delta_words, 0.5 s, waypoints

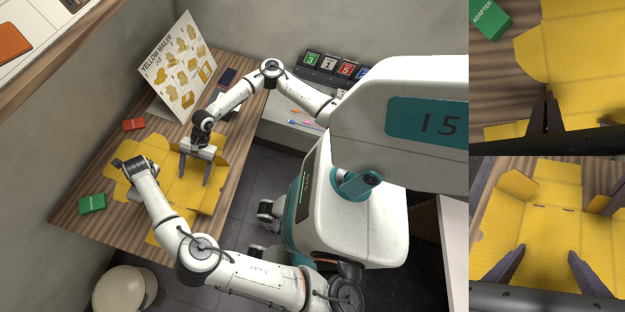R -88 855 343, -15 88 -46, -95 0 31, 88. L -241 846 269, -11 99 4, 30 0 95, 3. Base. Camera 874, 8 88 47, 100 -9 0

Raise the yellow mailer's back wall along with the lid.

R right 3 down 15 tipaway 1 open 1 L right 11 up 17 near 7 tipaway 2 tipleft 6 open 1 B500500500
